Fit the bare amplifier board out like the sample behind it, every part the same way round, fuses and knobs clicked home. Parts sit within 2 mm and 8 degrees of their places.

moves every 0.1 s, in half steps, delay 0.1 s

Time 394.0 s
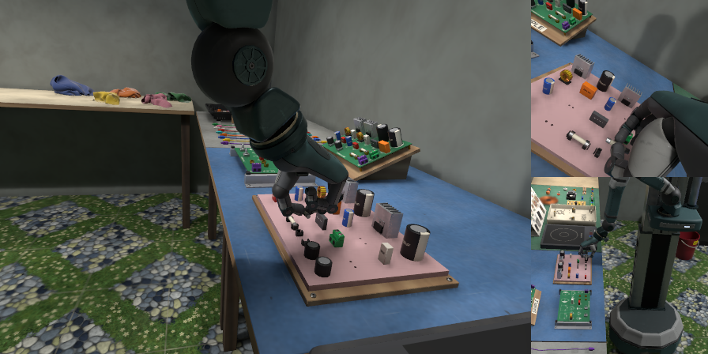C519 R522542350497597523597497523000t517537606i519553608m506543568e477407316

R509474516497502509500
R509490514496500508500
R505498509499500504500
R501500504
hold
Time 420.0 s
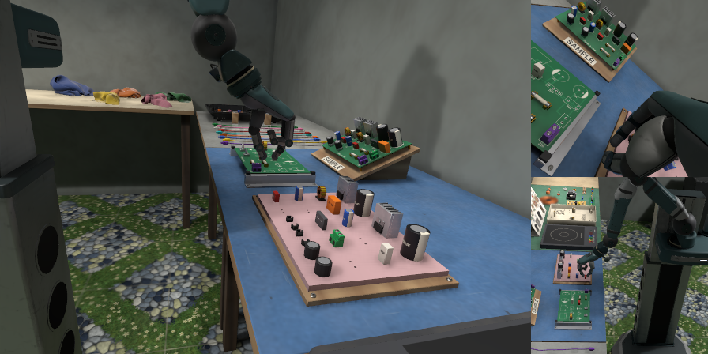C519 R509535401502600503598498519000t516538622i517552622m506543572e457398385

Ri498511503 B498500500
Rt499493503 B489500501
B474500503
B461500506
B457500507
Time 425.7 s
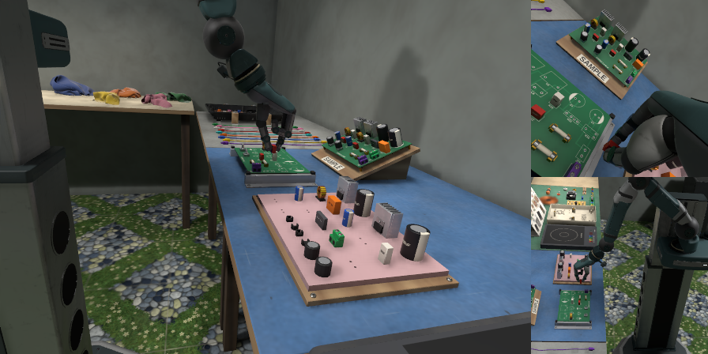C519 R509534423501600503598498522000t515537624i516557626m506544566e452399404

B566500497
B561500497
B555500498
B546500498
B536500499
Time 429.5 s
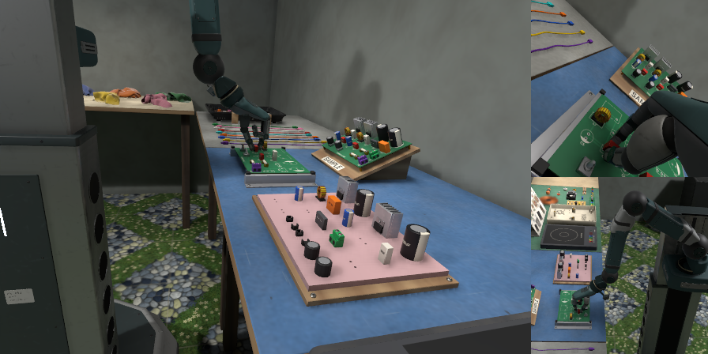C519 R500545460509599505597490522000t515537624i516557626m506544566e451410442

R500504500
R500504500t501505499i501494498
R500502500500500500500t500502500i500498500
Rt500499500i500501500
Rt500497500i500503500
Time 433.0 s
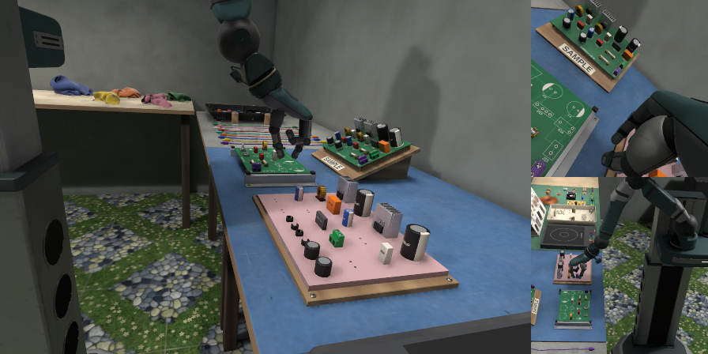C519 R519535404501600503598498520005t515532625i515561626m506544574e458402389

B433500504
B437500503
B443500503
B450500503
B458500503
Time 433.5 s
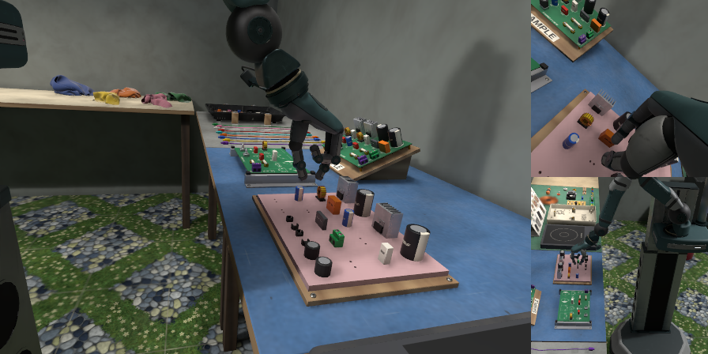C519 R527535373501600503598498521005t515532625i515561626m506544574e466402357

B466500502
B476500501
B486500501
hold
hold
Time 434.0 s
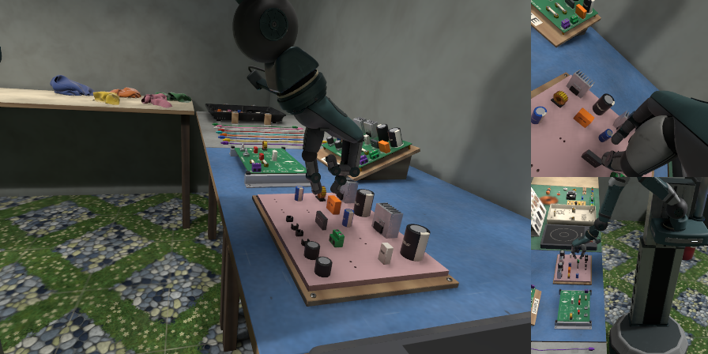C519 R530535361501600503598498522005t515532625i515561626m506544574e470402342

hold
hold
R500506500 B500500500
R500514500
R500528500
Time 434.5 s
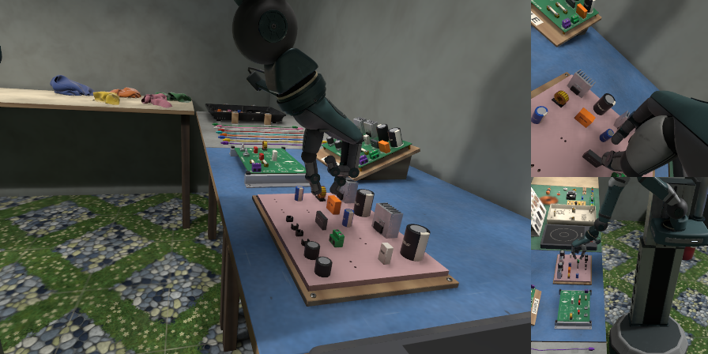C519 R530536362501600503597498522005t515532625i515561626m506544574e471403342

R500540500
R500546500502502499500
R500544500
R499532498500500500500
R500520500
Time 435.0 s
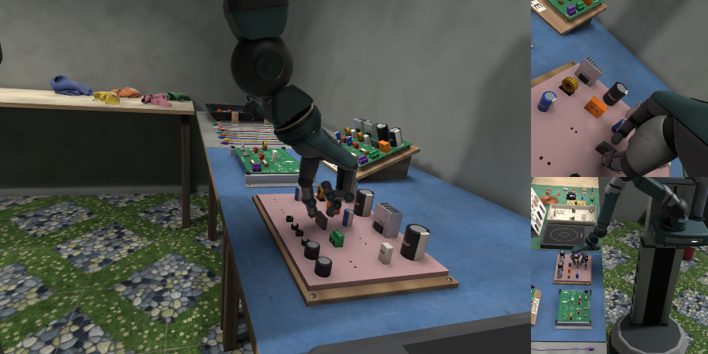C519 R530547362501600503598498521005t515532625i515561626m506544574e476411344

hold
hold
hold
R497500499
Rt500506500i501494500
hold
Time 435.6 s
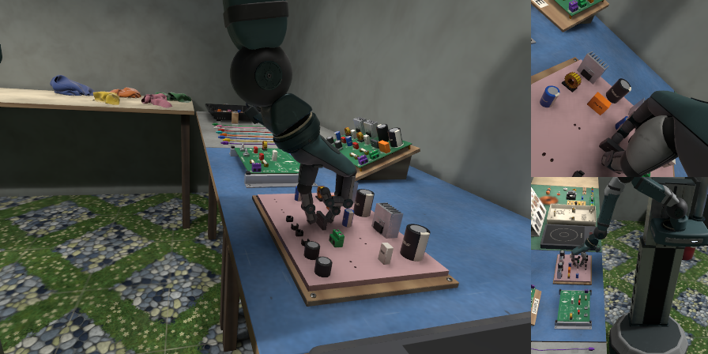C519 R530548362501600503598498522005t515532625i515561626m506544574e477412344

Rt500506500i501493500
Rt500505500i501493500
Rt500502499i500496499
Rt501506498i501493497m500500498
Rt501507497i501494497m500500497
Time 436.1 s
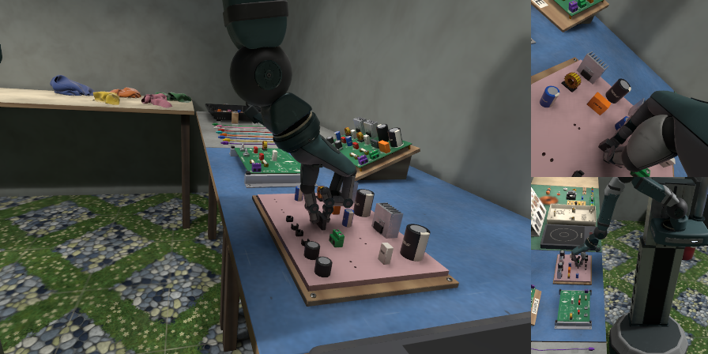C519 R530548362501600503598498522000t515536625i516554626m506544574e477412344

Ri501496498m500500497
Rt501507498i501497498m500500497
R497496499i500497498m500500497
R497488499
R498474501i500497498m500500497
R500460500
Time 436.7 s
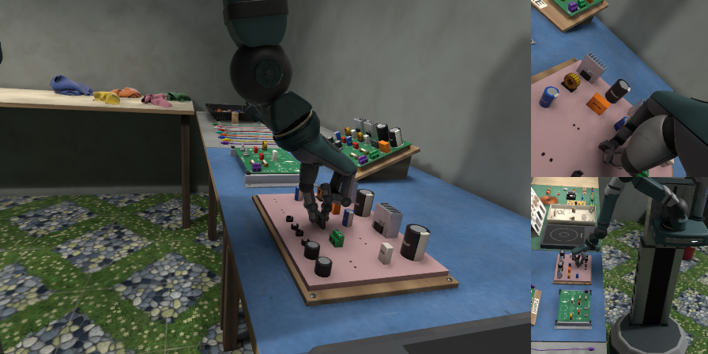C519 R530546361501600503598498522000t515535625i516553626m506544569e475409343

R501448502i501497498m500500497
R501444504
R506452513500498500500
R511470520500496500500
R511486522500496500500
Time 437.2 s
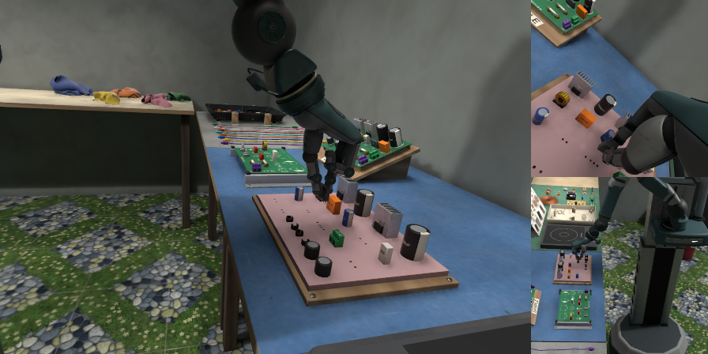C519 R530535363501600503597498522000t515535625i517552626m506544566e470401342

R510496518500496500500
hold
hold
hold
B503500500
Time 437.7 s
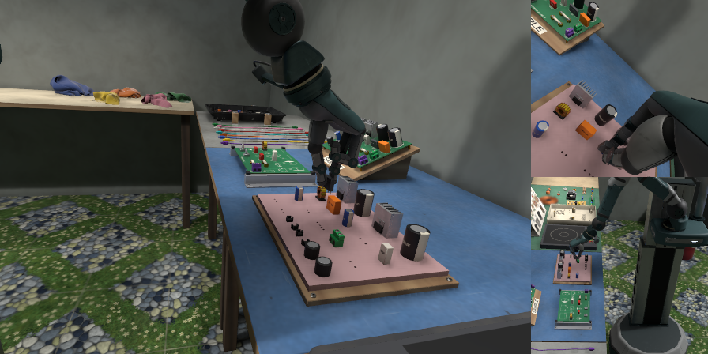C519 R532533366501600503597498525000t515535625i517552626m506544566e469401344

B510500499
R499500503 B521500498
B533500497
B543500497
B552500496
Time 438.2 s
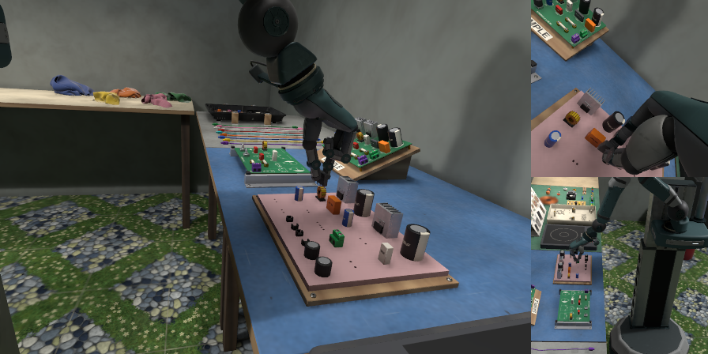C519 R530533373501600503597498524000t515535625i517552626m506544566e467401351

B559500495
B565500495
B568500495
Rt501509497i500498498m500501499 B568499495
B567499494
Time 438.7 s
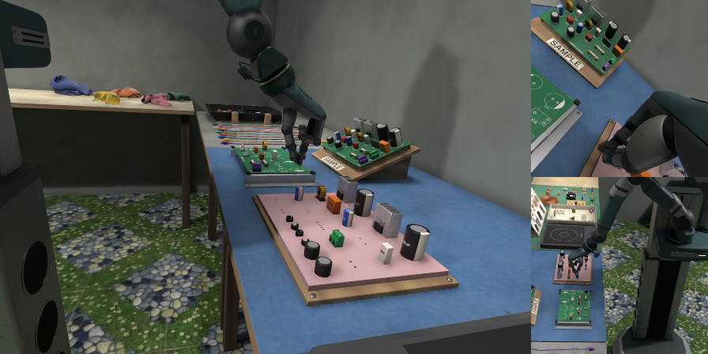C519 R522533406501600503597498523000t515535625i517552626m506544566e458401387

B565500496
B561500498
B554500496
B545500496
B535500497
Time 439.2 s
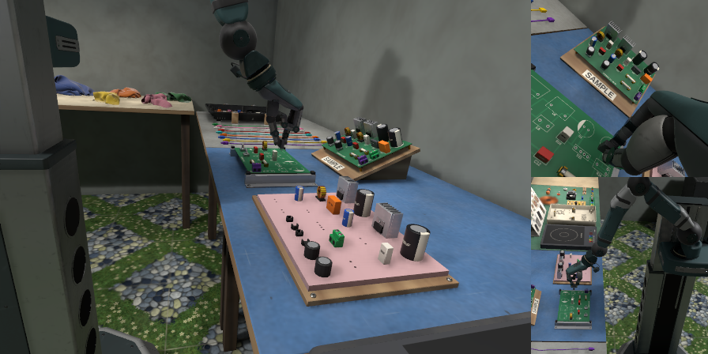C519 R515533434502600503598498521000t515535625i516553626m506545565e451401416

B525500498
B514500499
hold
hold
hold
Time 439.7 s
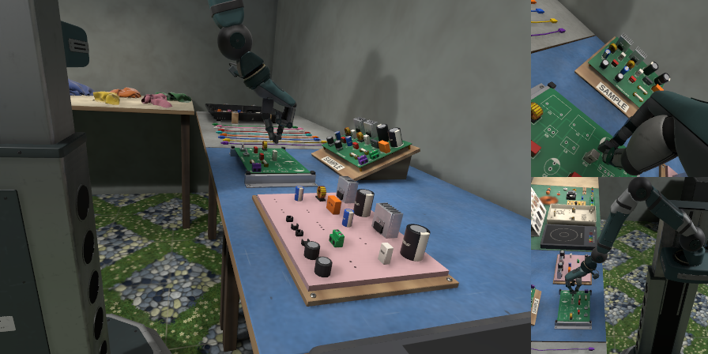C519 R514533442502600503598498521000t515535625i516553626m506545565e450401423

hold
hold
hold
hold
R502500493500502500500
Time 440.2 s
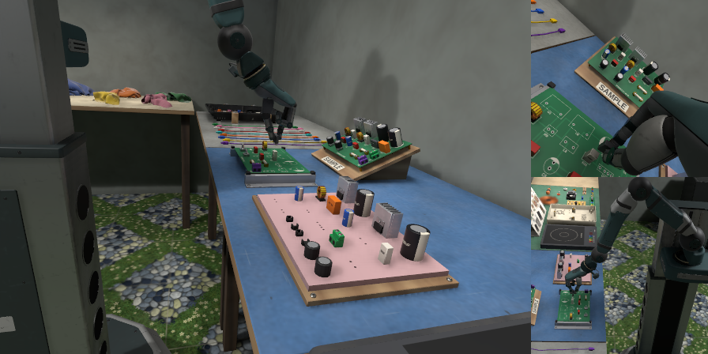C519 R514533442501600503598498521000t515535625i516553626m506545565e450401423

R505500484499502503500
R511506469499504503500
R515514462499506503500
R511532469499506503500
R505544484
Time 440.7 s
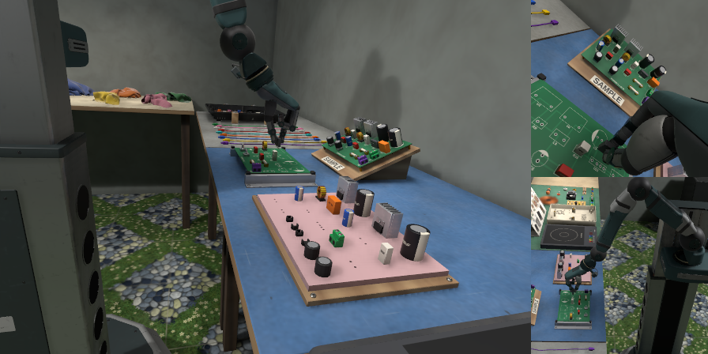C519 R515534437500600502598500518000t515535625i516553626m506545565e451402420

R501538496
R501526497
R499514498
hold
R500502500
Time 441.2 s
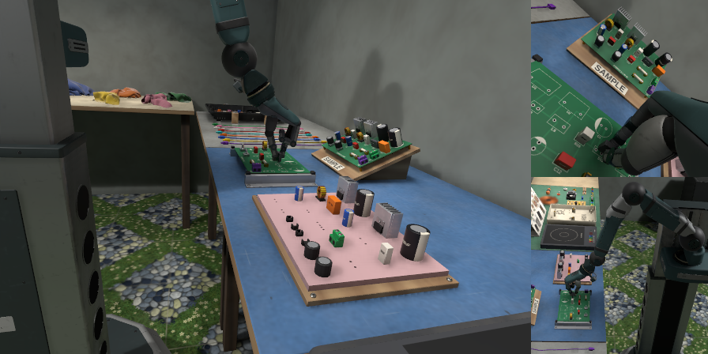C519 R516543435499600501599500516000t515535625i516553626m506545565e456408420

hold
R500500500
hold
hold
R501502502499498496500
R501502502498496494500
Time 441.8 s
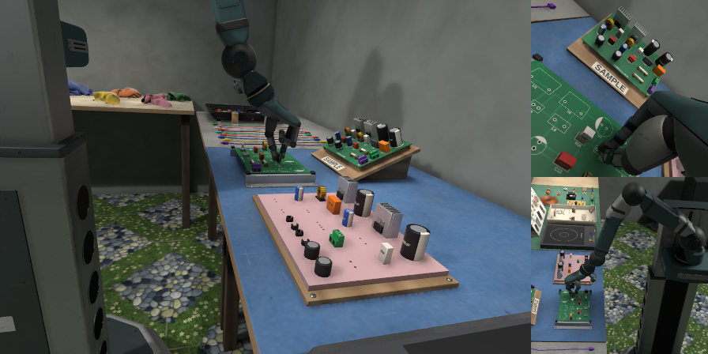C519 R516543435500600501599500516000t515535625i516553626m506545565e456409420

R498504501499496496500
R498504501499498498500
R500504500
R500504500
hold
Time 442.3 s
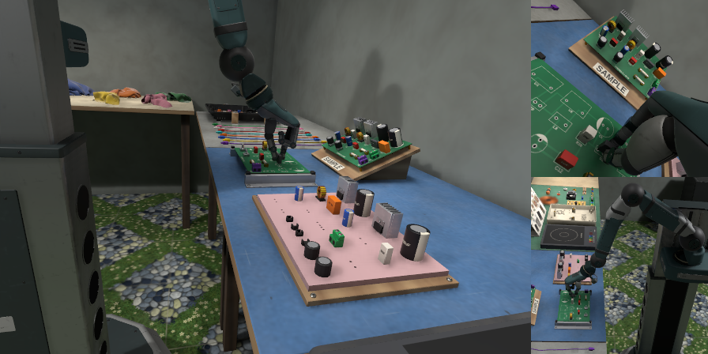C519 R516544435502600500598498518000t515535625i516553626m506545565e457410420

hold
R500500500
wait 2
R500502500
R500504500
R500504500
R500502500t501507498i500499499
R500502500t500502499i500499500
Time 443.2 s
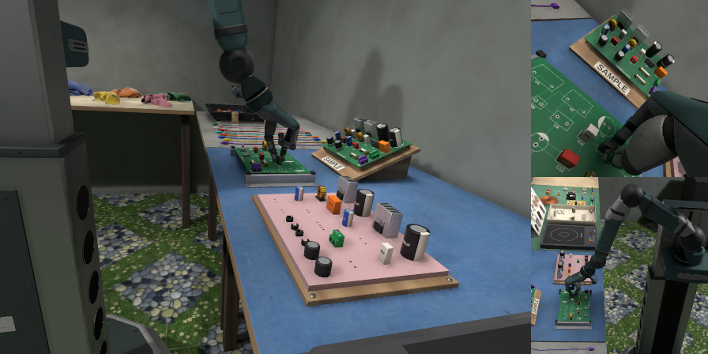C519 R516545435502600500598498518000t515535625i516553626m506545565e457410420

Rt500499500i500501500
Rt500497500i499503501
Rt500495500i499505501
Rt501494500i499511500m500499504
Rt500497500i499509499m500500506
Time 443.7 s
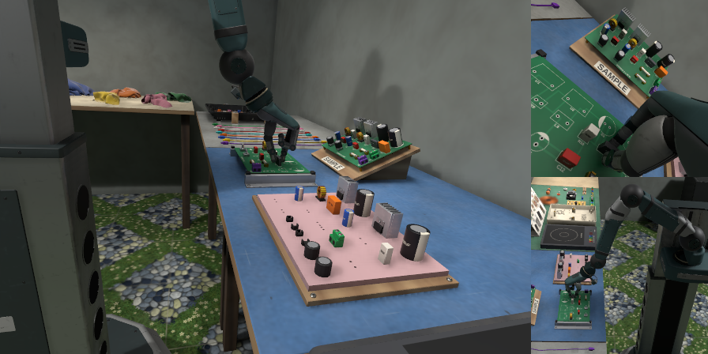C519 R516545435502600500598498518004t515531625i516555626m506545565e457411420

Rt500502500i499505499m500500506
Ri500501499m500500502
Rt500504500m500500502
R500498500m500500502
R500490500
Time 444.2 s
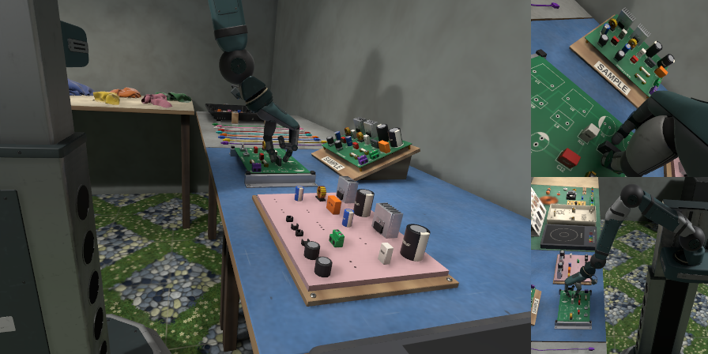C519 R516545435502600500598498518006t515532625i516561625m507544571e457411420

R500482500t500494499i499506500m500500502
R499466496i500507500
R496456487500502500500t500494500m500499501
R493460458500510500500i500503500
R485474427503518501500
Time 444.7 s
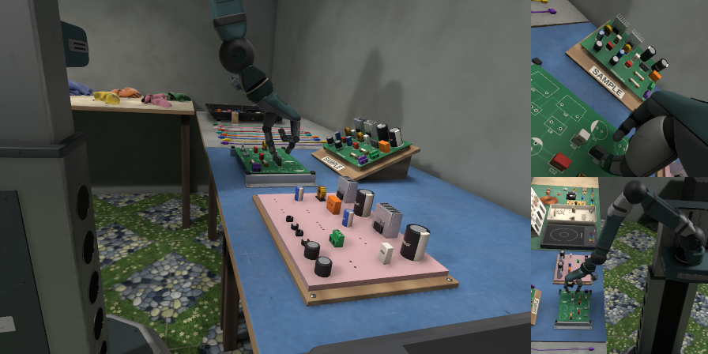C519 R516537433503600500598497517013t515527624i516567625m507544574e453404418

R482486407503522501500
R480496399501524502500
R480500399500524500500
R482502405500522500500
R487500420500520500500
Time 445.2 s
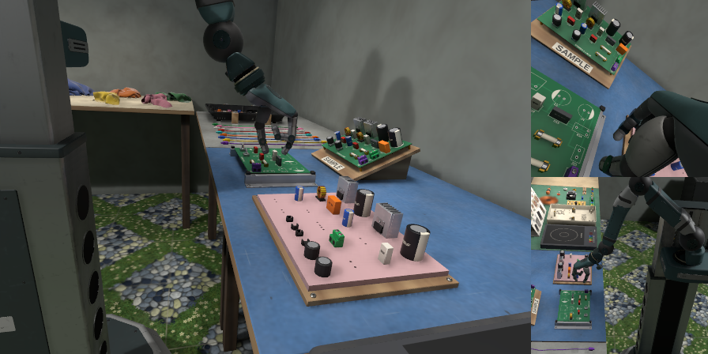C519 R511535412502600502600498499014t515526625i515567625m507543574e451400407

R488500437501516502500
R491500454500512500500
R494500468500508500500
R497500484
hold
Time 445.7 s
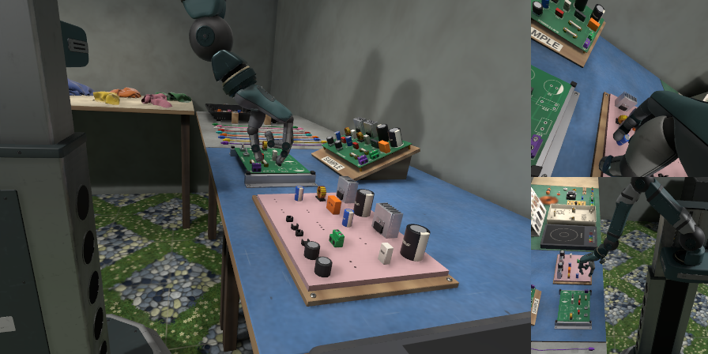C519 R509535397502600502599498485014t515526625i515567625m507543574e450400400

hold
hold
B497500500
B489500500
B477500501
R501500496 B464500502
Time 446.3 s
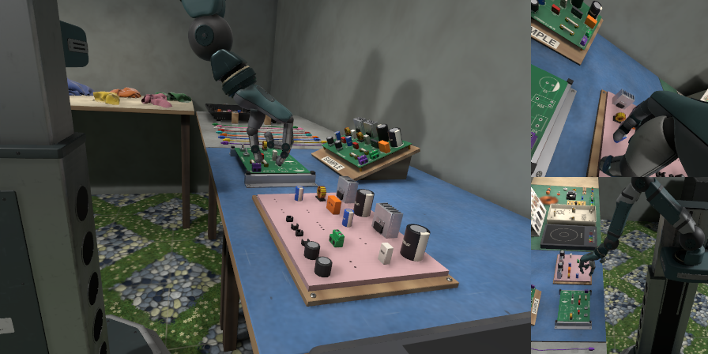C519 R509535395502600502599498485014t515526625i515567625m507543574e451400398

B453500503
B444500504
B439500505
B435500505
B434500504
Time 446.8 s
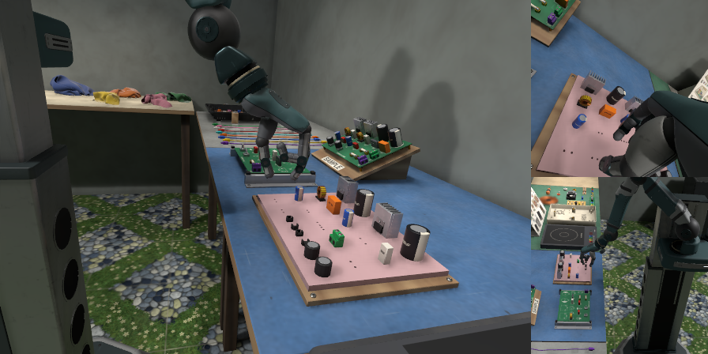C519 R515535371502600502599498486014t515526625i515567625m507543574e456400374

B434500504
B438499504
B444499504
B453500502
B463500500
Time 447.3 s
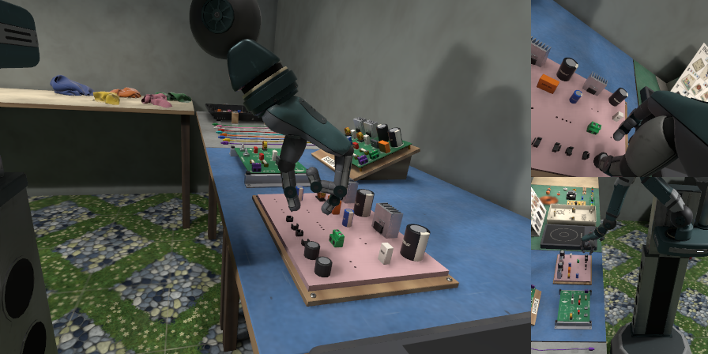C519 R523535339502600502599498488014t515526625i515567625m507543574e465400338

B475500501
B488500501
hold
hold
hold
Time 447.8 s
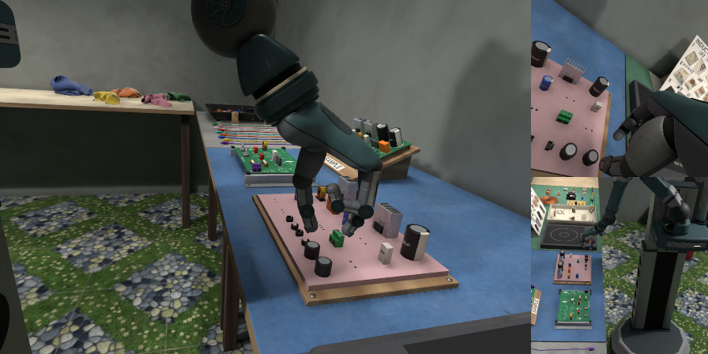C519 R525535331502600502599498488014t515526625i515567625m507543574e467400332

hold
hold
hold
R501506502
R501516502
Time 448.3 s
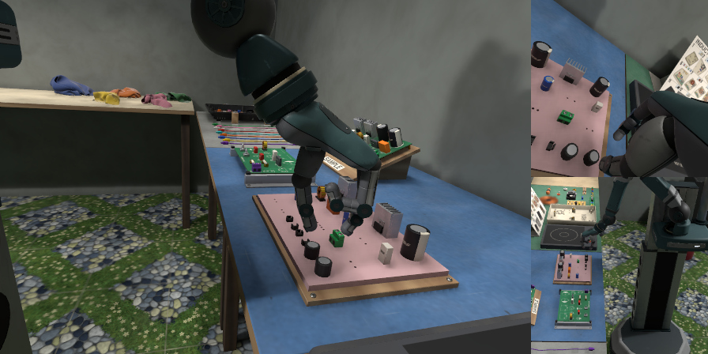C519 R525535330502600502599498488014t515526625i515567625m507543574e467400332

R501530504
R501540504500498500500
R501544502
R500544500
R500534500
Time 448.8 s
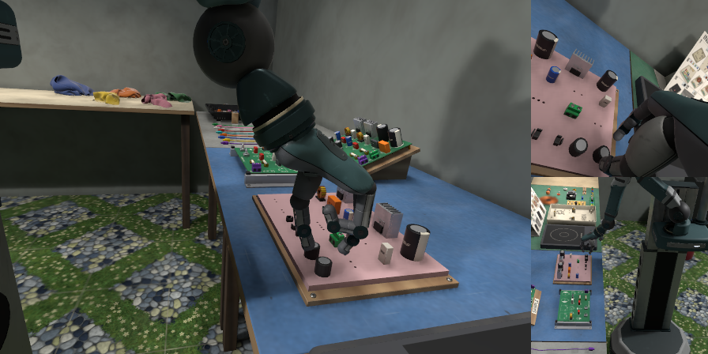C519 R526544331502600502599498489014t515526625i515567625m507543574e473408331

R498522501
R500510500
hold
hold
hold
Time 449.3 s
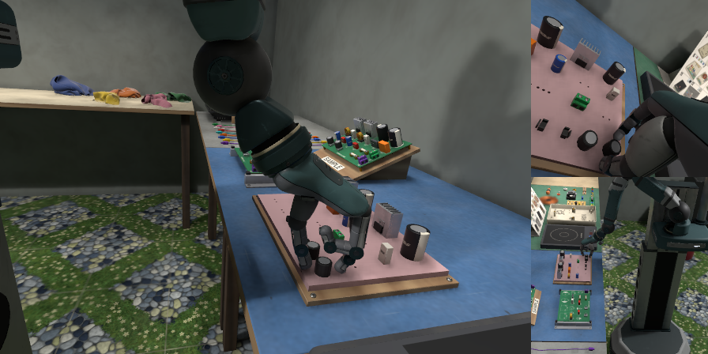C519 R526548331502600502599498489014t515526625i515567625m507543574e475411331

Rt500507500i500496500
hold
Ri500496500
Rt500506499i500496500
Rt500502499i500499500
Rt501506498i501495498m500500498
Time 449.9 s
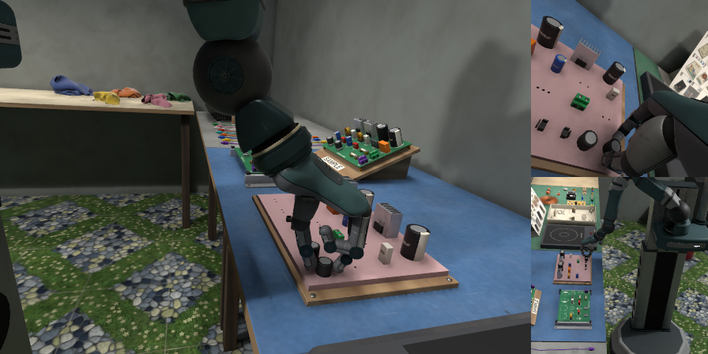C519 R526548331502600502599498489006t515532625i515564626m507543574e475411331

Rm500500497
Ri501494498m500500497
R500494500t500506499m500500497
R500484500i500494499m500500497
R500468500m500500497
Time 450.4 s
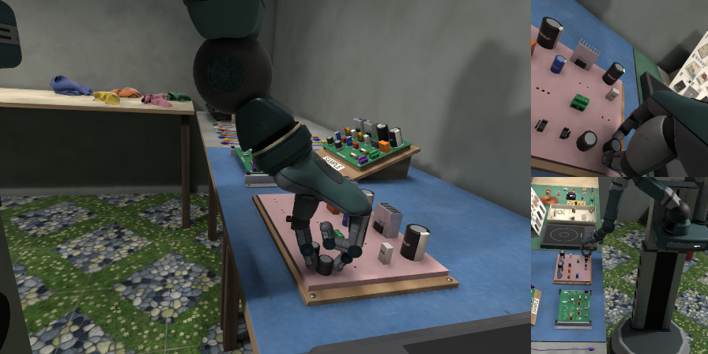C519 R526547331502600502599498489005t515533624i516564625m507543570e474410331

R498452501
R494446519500496500500m500500497
R485452551500488500500
R479468583500480500500
R476484600500476500500
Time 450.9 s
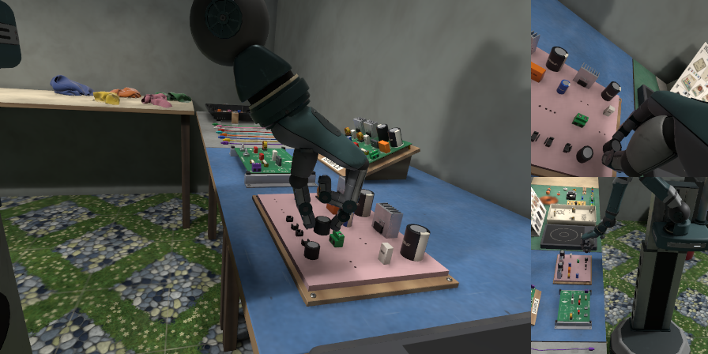C519 R523535340502600502600498496005t515533625i515564625m507544566e467399337

R474496607500474500500
R471500612501474502500
R472500614501474502500
R470500615500472500500
R470500613502472499500
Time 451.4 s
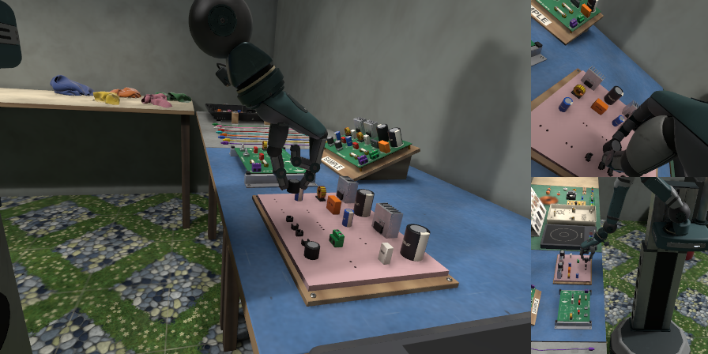C519 R517535365501600502598499518005t515533625i515564625m507544566e465398349

R470500613502474499500
R471500612502474499500
R470500615500474500500
R470500615501474502500
R470500613501474502500
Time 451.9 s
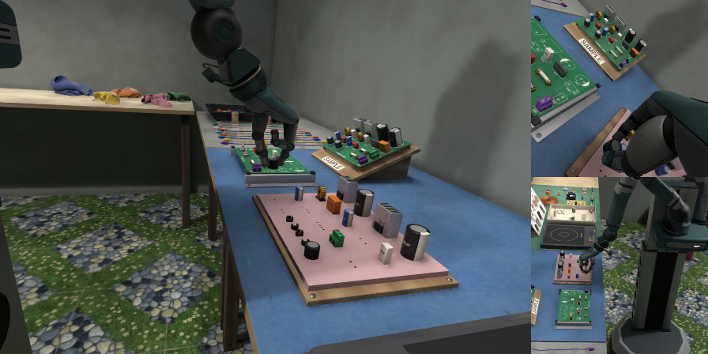C519 R509535394501600502591498541005t515533625i515564625m507544566e461399364

R470500613502476499500
R470500613502476499500
R469500611500476500500
R470500613500478500500
R469500611502478499500
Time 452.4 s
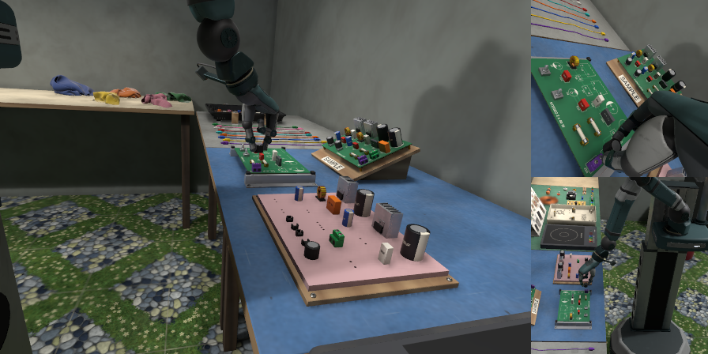C519 R501535426500600502578499562005t515533625i515564625m507544566e454402380

R467500612502480499500
R468500609500480500500
R471498606500482500500
R473498593502486499500
R477498579502488499500
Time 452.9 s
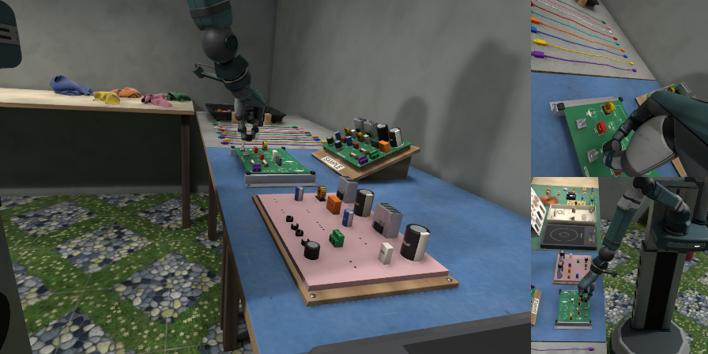C519 R494535453500600503566498575005t515533625i515564625m507544566e448408392

R481500559500490500500
R488500540
R491500524502498499500
hold
hold
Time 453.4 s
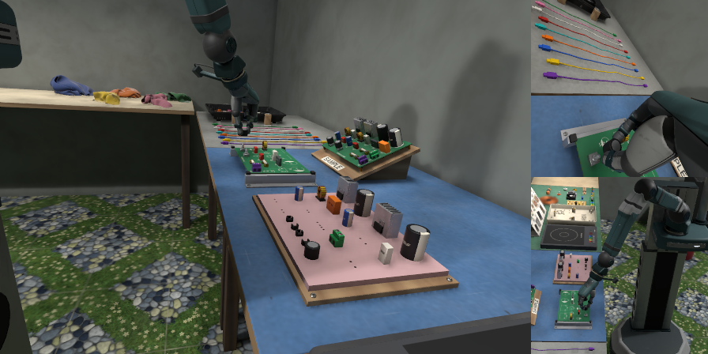C519 R491535462499600503563498578005t515533625i515564625m507544566e446411396

R500500500500500500500
hold
R499504498
R497512497501502502500
R497518499
R498520501
